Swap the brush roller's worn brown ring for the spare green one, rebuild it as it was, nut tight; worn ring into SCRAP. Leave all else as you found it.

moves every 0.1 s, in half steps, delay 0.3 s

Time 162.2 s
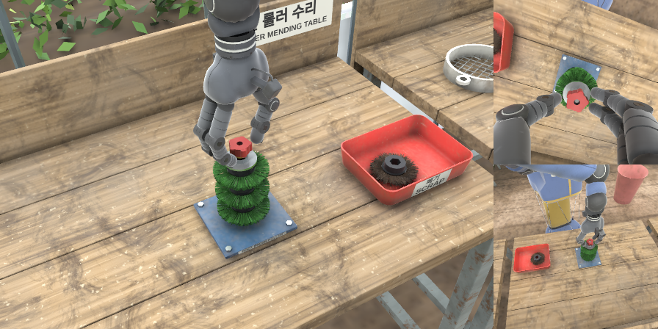C542 R495641420500600500431500428050t500463676i515535678m485535678e601526427

R499498497502404501500
R499496497500402500500
R498498496501402498500e490476475
R498496496501402498500
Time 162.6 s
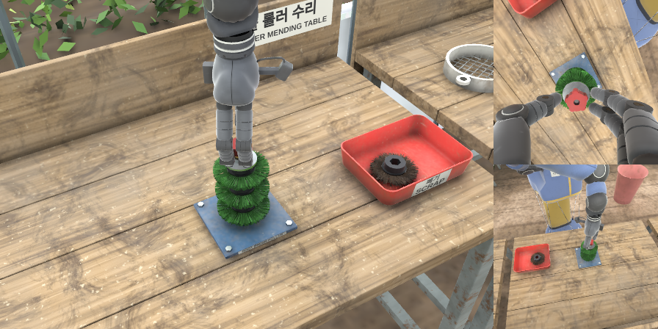C542 R494641420500600500499500400050t500463676i515535678m485535678e600521422

R498496496500402500500e493474474
R499496497500402500500
R500498496502404501500
R499498494502404501500e491476473
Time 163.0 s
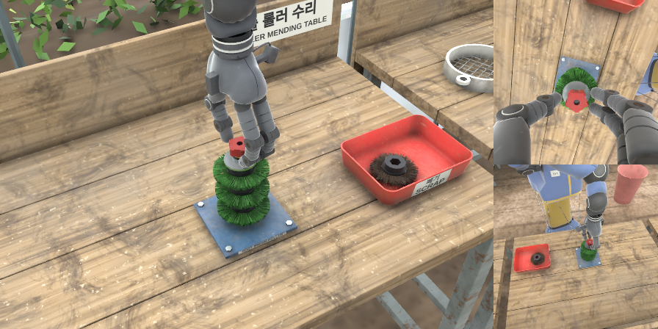C542 R494641420501600500567499426050t500463676i515535678m485535678e599515416

R500496496500400500500
R500496496500398500500
R500498496500398500500e486476465
R500498496500398500500
